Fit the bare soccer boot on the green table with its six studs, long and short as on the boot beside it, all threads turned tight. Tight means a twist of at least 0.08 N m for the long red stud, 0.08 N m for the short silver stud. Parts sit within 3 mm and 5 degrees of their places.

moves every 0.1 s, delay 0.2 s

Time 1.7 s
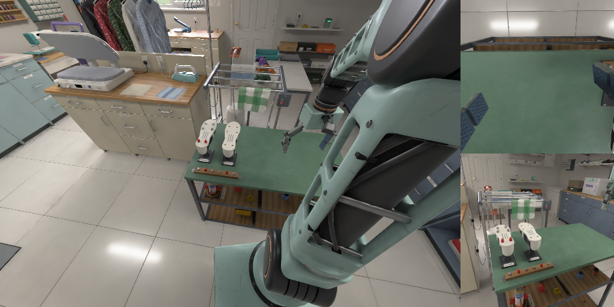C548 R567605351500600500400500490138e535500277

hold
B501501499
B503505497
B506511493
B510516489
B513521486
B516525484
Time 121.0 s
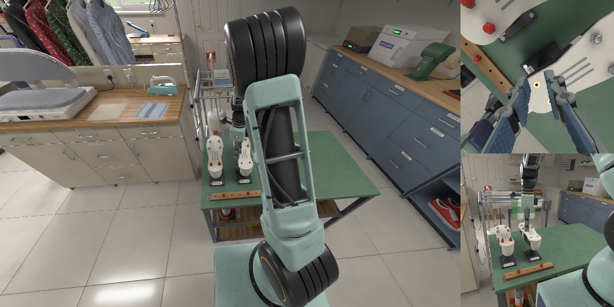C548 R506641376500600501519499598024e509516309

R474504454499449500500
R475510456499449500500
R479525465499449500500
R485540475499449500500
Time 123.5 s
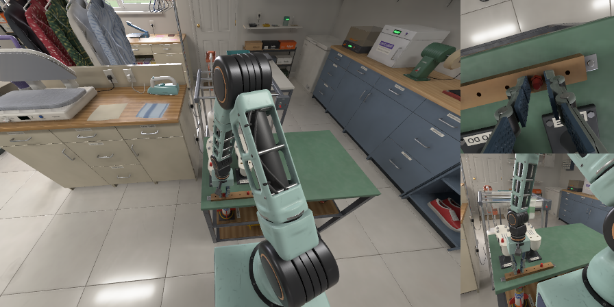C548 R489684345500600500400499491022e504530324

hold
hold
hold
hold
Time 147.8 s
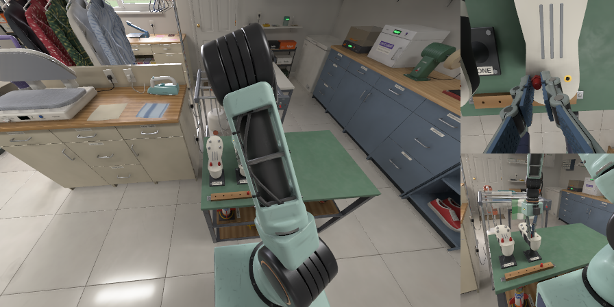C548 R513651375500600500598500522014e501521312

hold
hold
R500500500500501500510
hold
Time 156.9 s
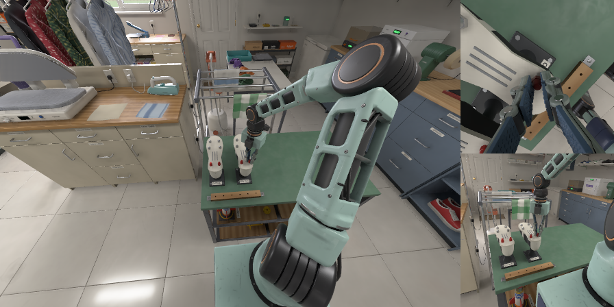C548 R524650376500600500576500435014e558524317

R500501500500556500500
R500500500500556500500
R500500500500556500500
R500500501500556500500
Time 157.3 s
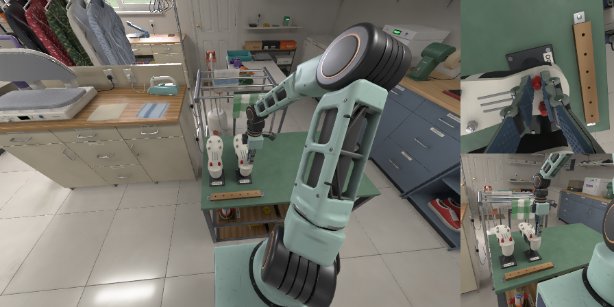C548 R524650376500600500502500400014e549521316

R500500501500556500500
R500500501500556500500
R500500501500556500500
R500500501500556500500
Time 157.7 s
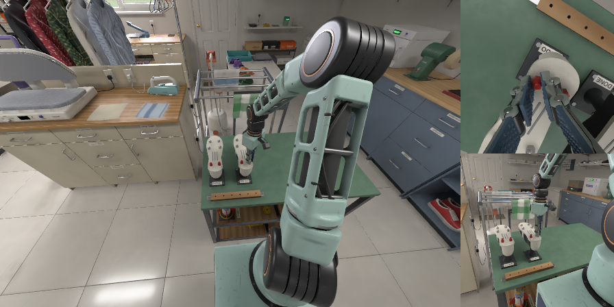C548 R524650376500600500427500432014e540518316

R500500501500556500500
R500500501500556500500
R500500501500556500500
R500499501500556500500
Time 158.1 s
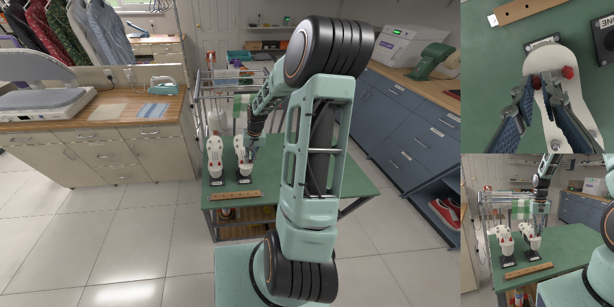C548 R524650376500600500400500509014e533517316

R500499501500556500500e487500499
R500499501500556500500
R500499501500556500500
R500499501500556500500
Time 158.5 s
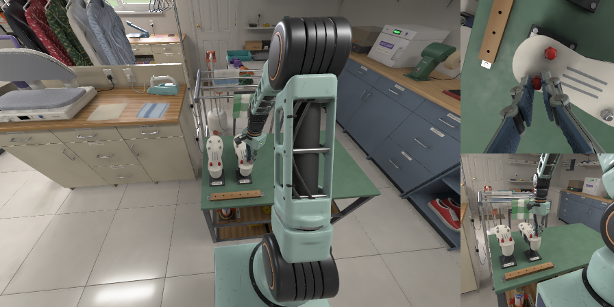C548 R524650376500600499439500580014e526517315

R500499500500556499500
R500499500500556499500
R500499500500556500500
R500499500500556500500
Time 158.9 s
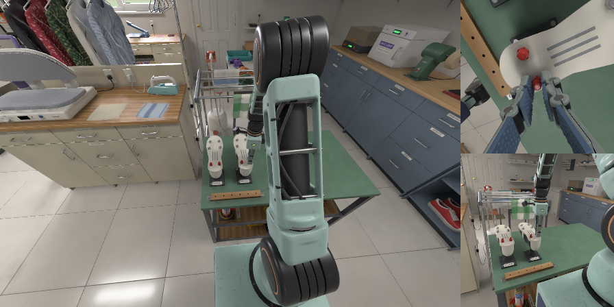C548 R523650376499600499519501598014e518518315

R500499500500556499500
R500499500500556499500
R500498500500551500500
R500498500500532500500
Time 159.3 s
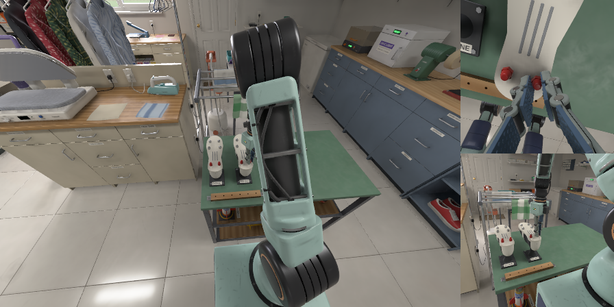C548 R523650376499600500586501551014e510519315

R500498500500512499500
hold
hold
R500500500500500500500
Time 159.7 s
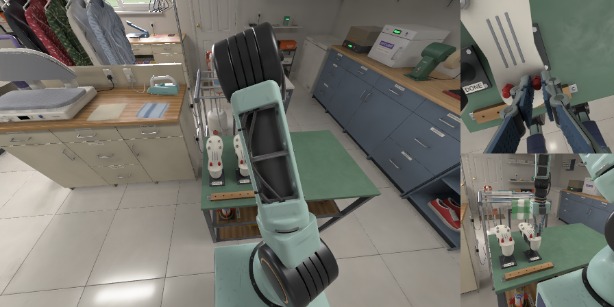C548 R524651376500600500600500504014e505521314

hold
hold
hold
R500500500500500500510
hold
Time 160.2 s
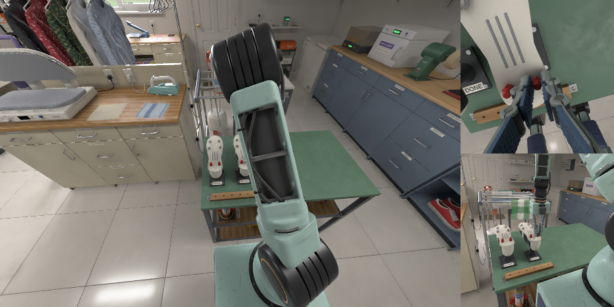C548 R524651376500600500600500503014e505521315

hold
hold
R500500499500498500500
R500500499500481500500
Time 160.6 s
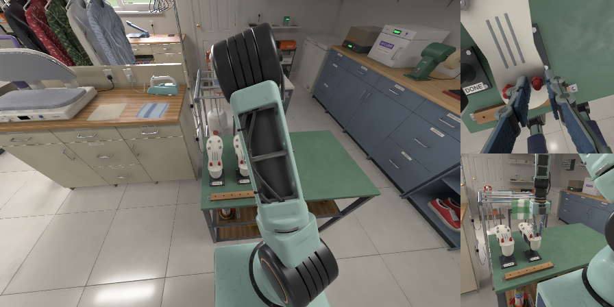C548 R524650376500600500600500503024e505521315

R500499500500459500500
R501499501500447500500
R500499500500444500500
R500500500500444500500
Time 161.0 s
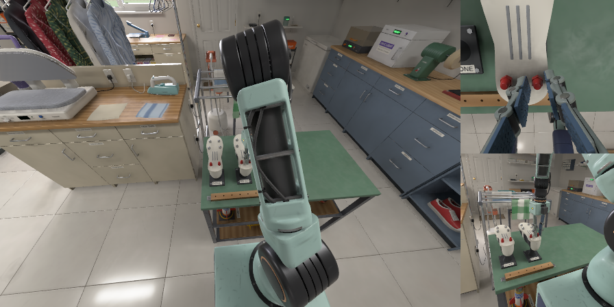C548 R524650376500600500591500542024e508520314

R500500500500443500500
R500500500500444500500
R500500500500445500500
R500500500500444500500
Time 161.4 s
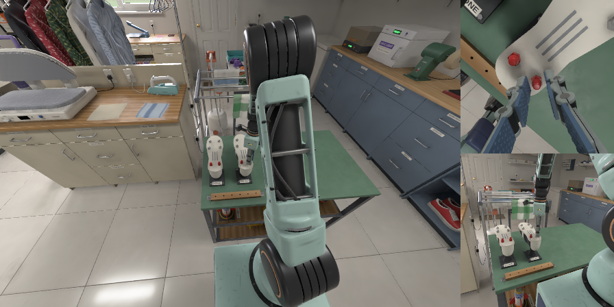C548 R524650376500600500529500596024e515518315

R500500500500444500500
R500500500499445500500
R500500500499445500500
R500500500500444500500
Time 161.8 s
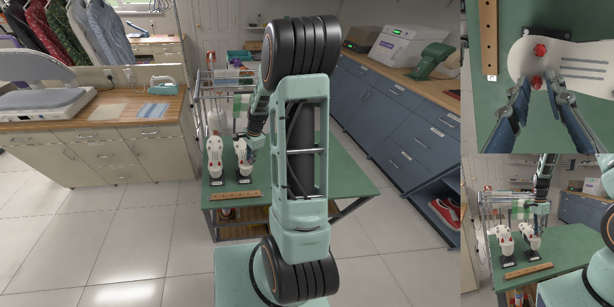C548 R523650376500600500448500585024e523517315

R500500500500444500500
R500500500500444500500
R500500500500444501500
R500500500500444501500e522502501
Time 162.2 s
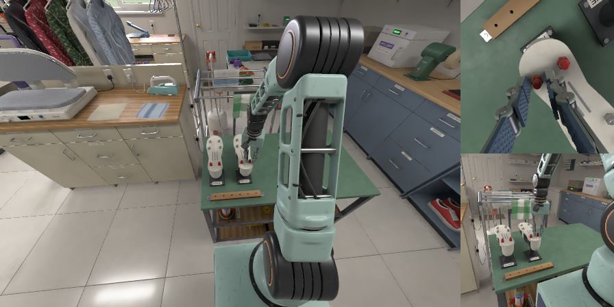C548 R523650376500600500402500519024e530517315

R500500500500445500500
R500500500500445500500
R500501499500445500500
R501501499500444500500
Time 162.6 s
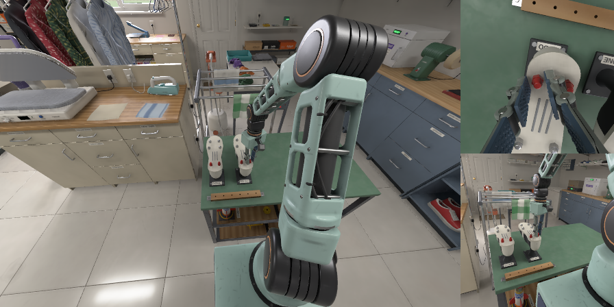C548 R523650376500600500420500439024e538518316

R500500500500444500500
R500500500500445500500
R500500500500445500500
R500500500500444500500
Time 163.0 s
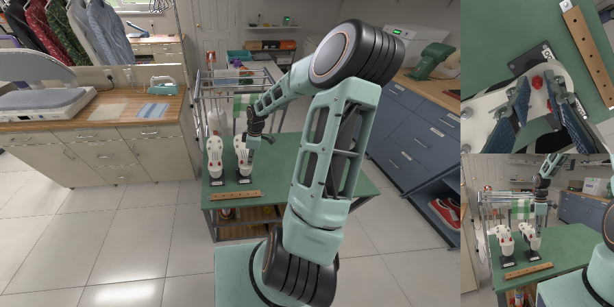C548 R524650376499600500492500400024e546520316

R500500500500444500500e522510502
R500501500500444500500
R500501500500445500500
R499500500500444500500
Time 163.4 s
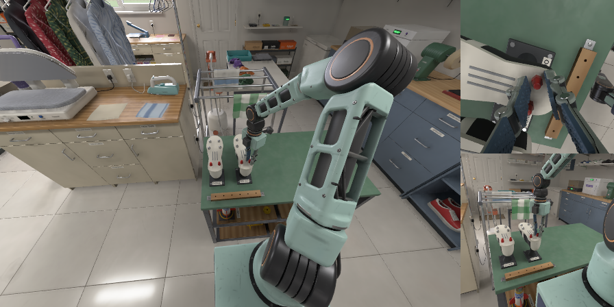C548 R524650376500600500569500427024e555523317

R500500500500445500500
R500500500500462500500
hold
hold
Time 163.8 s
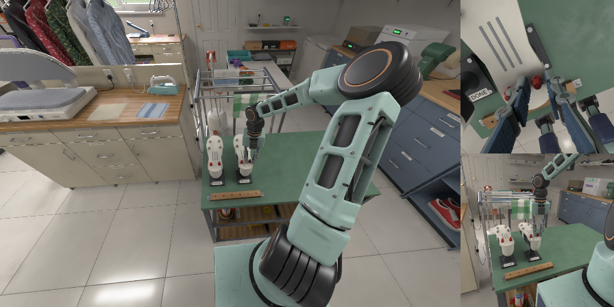C548 R524650376500600500600500498024e563527318

R500500500500500500500
hold
R500500500500500500476
hold
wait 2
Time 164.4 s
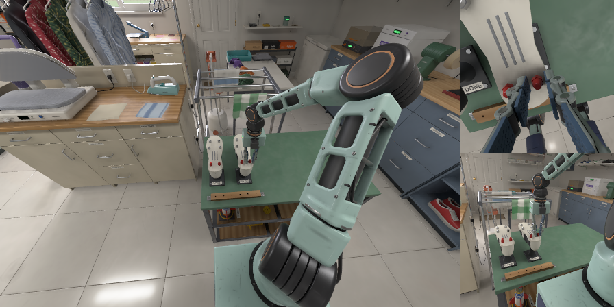C548 R523650376500600500600500504024e564528318

hold
hold
R500500500500502500500
R500500500500519500500
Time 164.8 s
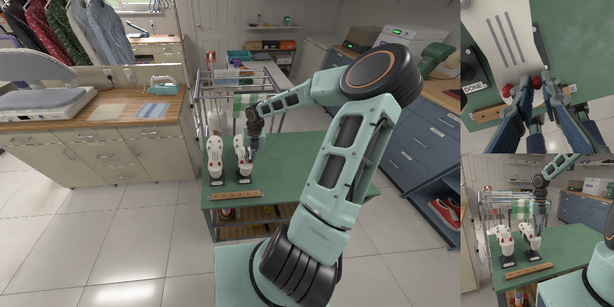C548 R524650376500600500600500504014e564528318

R500500500500541500500
R500500500500553500500
R500500500500556500500
R500500500500556500500
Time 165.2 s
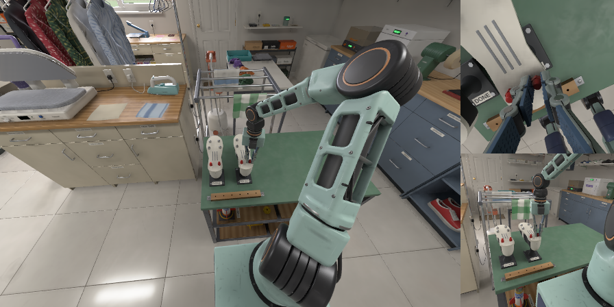C548 R524650376500600500597500475014e561526317

R500500500500556500500
R500500500500556500500
R500500500500556500500e483494499
R500500500500556500500
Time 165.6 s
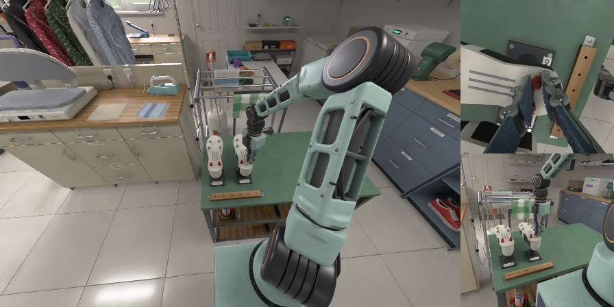C548 R524650376499600500546500411014e552522317

R500500500500556500500
R500500500500556500500
R500500500500556500500
R500500500500556500500
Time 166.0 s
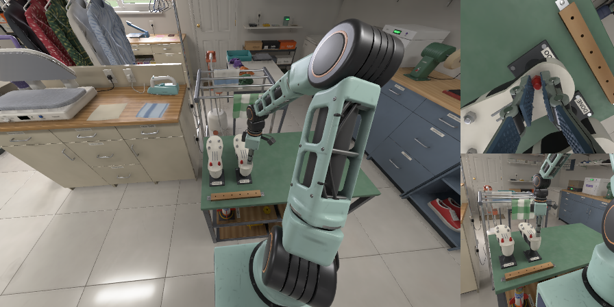C548 R524650376499600500465500406014e544519316

R500500500500556500500
R500500500500556500500
R500500500500556500500
R500500500499556500500
